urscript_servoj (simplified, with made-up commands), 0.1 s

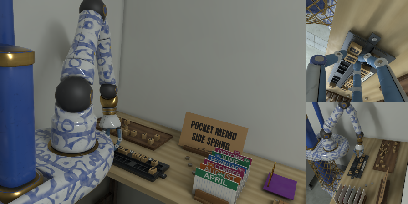R joints -33 37 -14 135 0 17 22, 336 57 42, -8 -19 -98, 100 -4 -8, 21, tips 0 -35 146, 10 5 146, -8 5 147. Torso joints 589. Base. Camera -536 -602 611, 84 46 -30, 51 -86 10
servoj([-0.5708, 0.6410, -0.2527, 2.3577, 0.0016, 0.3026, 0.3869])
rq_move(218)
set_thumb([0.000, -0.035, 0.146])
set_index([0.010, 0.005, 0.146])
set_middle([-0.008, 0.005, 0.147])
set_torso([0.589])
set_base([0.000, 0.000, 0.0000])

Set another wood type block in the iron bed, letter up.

servoj([-0.4863, 0.6158, -0.2013, 2.4187, 0.0117, 0.1867, 0.3406])
rq_move(244)
set_thumb([0.000, -0.026, 0.144])
set_index([0.010, 0.001, 0.145])
set_middle([-0.008, 0.001, 0.146])
set_base([0.000, 0.000, 0.0004])
